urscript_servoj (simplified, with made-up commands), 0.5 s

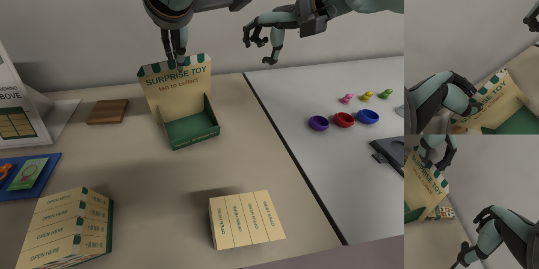R joints 129 71 -84 97 109 -55 37, 667 -103 159, 19 15 -97, 76 60 24, 30, tips 13 10 91, 13 68 91, 6 37 63. L joints 148 52 -94 99 119 -114 138, 608 74 174, 12 4 -99, -89 -44 -13, 22, tips 12 -22 104, 18 -57 105, 4 -57 105. Torso joints 60. Base. Head 3 29. Camera 297 4 326, 60 4 -80, 4 -100 -2
right: servoj([2.2531, 1.2441, -1.4575, 1.6887, 1.9027, -0.9521, 0.6391])
right: rq_move(159)
right: set_thumb([0.013, 0.010, 0.091])
right: set_index([0.013, 0.068, 0.091])
right: set_middle([0.006, 0.037, 0.063])
left: servoj([2.5826, 0.9026, -1.6410, 1.7296, 2.0835, -1.9914, 2.4139])
left: rq_move(187)
left: set_thumb([0.012, -0.022, 0.104])
left: set_index([0.018, -0.057, 0.105])
left: set_middle([0.004, -0.057, 0.105])
set_torso([0.060])
set_base([0.000, 0.000, 0.0000])
set_head([0.0491, 0.4975])

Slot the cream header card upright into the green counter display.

right: servoj([2.2541, 1.2422, -1.4580, 1.6882, 1.9017, -0.9530, 0.6411])
right: set_thumb([0.013, 0.009, 0.091])
right: set_index([0.013, 0.069, 0.091])
left: servoj([2.6466, 0.9456, -1.6161, 1.6820, 2.1591, -2.0375, 2.3263])
left: rq_move(159)
left: set_thumb([0.012, -0.018, 0.104])
left: set_index([0.018, -0.061, 0.105])
left: set_middle([0.004, -0.061, 0.105])
set_base([0.000, 0.000, -0.0003])
